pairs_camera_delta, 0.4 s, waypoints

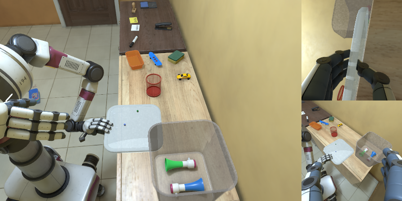R -253 31 499, 59 1 81, 76 34 -56, 126, tips 0 -75 145, 23 74 147, 0 74 147, -23 74 147. L -213 143 1071, 92 1 -40, 27 70 65, 2, tips 0 12 145, 23 -8 147, 0 -8 146, -23 -7 147. Camera 903, -1 -67 -74

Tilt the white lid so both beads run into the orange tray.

R: position x=+0 y=+0 z=+0 | L: position x=+0 y=-13 z=-15 grip=-1 thumb thumb_x=+0 thumb_y=-32 thumb_z=-20 index index_x=+0 index_y=+17 index_z=-9 middle middle_x=+0 middle_y=+16 middle_z=-8 ring ring_x=+0 ring_y=+17 ring_z=-9
